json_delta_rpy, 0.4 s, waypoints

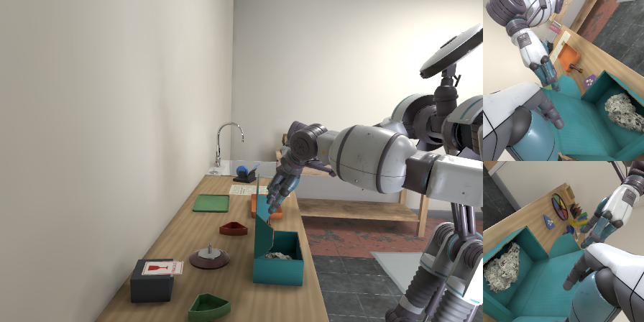R 660 -6 242, 51 -10 -86, 18 98 0, 37, tips 22 19 153, 21 97 154, 8 55 93. L 686 201 266, 45 -2 -89, 5 100 0, 37, tips 22 -19 154, 22 -97 154, 9 -55 93. Base. Camera 829 1201 598, -5 -98 -20, -100 4 3

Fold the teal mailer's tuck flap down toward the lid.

{"right": {"position": {"x": -7.9, "y": 43.0, "z": -4.2}, "rotation": {"roll": -4.1, "pitch": -22.8, "yaw": 2.3}, "thumb": {"thumb_x": -0.2, "thumb_y": -0.3, "thumb_z": 0.0}, "index": {"index_x": 0.0, "index_y": 0.2, "index_z": 0.0}, "middle": {"middle_x": -0.1, "middle_y": -0.7, "middle_z": 0.3}}, "left": {"position": {"x": 11.3, "y": -31.8, "z": 76.6}, "rotation": {"roll": 1.0, "pitch": 10.7, "yaw": -1.1}, "thumb": {"thumb_x": -0.2, "thumb_y": -0.1, "thumb_z": 0.1}, "index": {"index_x": 0.0, "index_y": -0.1, "index_z": 0.0}, "middle": {"middle_x": 0.0, "middle_y": 0.0, "middle_z": -0.1}}, "base": {"forward": 0.1, "left": 0.1, "turn_left": 0.0}}
